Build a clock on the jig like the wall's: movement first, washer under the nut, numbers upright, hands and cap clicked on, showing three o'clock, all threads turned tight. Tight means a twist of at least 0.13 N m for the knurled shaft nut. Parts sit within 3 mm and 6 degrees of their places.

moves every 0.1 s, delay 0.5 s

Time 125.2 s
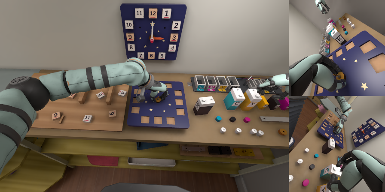C552 R608600322500600500411500545013t514522591i515557591m505537562e631536244 L515623336500600500405500469019t513477604i518446605m504445605e424572303 E503544

L499498499500540500500t497477491i499515495
L499498499500541500500
L499498499500540499500t494478491
L499498499500537499500t492479492i500516494
L499498499501524500500
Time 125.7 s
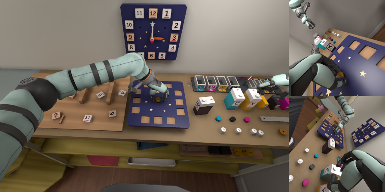C552 R608600322500600500411500545013t514522591i515557591m505537562e631536244 L514623336500600500401500514015t518474604i518446605m503447605e429574303 E503544

Lt489480491m502506497
hold
Lt487481492m502507497
hold
hold
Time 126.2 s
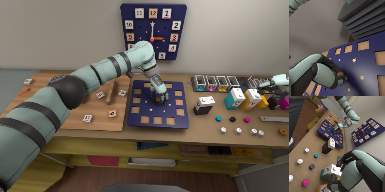C552 R608600322500600500411500545013t514522591i515557591m505537562e631536244 L514623336501600499434501575013t521473604i517446605m502448604e448572304 E503544

L500499500500500500500t488482492i499511496m500510496
hold
hold
hold
Lt495487495i500508497m501508497
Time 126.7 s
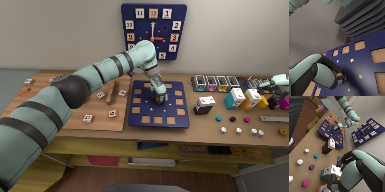C552 R608600322500600501411500545013t514522591i515557591m505537562e632536244 L514623336500600500436500577012t519472603i518449604m504446605e451572305 E503544

Lt497495499i500503499m501503499
Lt500501500i500499500m500499500
Lt499501500i500499500
Lt498501500i500498500m500498500
Lt498502500i500498500m500498500
Lt496507500i499495500m500494500
Lt494509500i499492500m500494500
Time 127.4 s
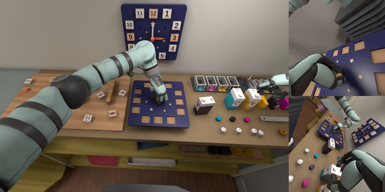C552 R608600322500600501411500545013t514522591i515557591m505537562e631536244 L514623336501600500436501577012t519472604i518449604m503446605e451572305 E503544

Lt492509500i499492500m500496500
Lt495505500i500495500
Lt498501500i501499500
hold
hold
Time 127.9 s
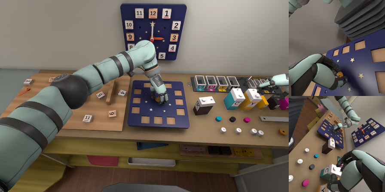C552 R608600322500600500411500545013t514522591i515557591m505537562e631536244 L514623336501600500436500577020t519476604i518445605m503442605e451572304 E503544

hold
L500498499500484500500
L501498499500467501500
L499498499500461500500
L499498499500463499500
L499498499500477499500
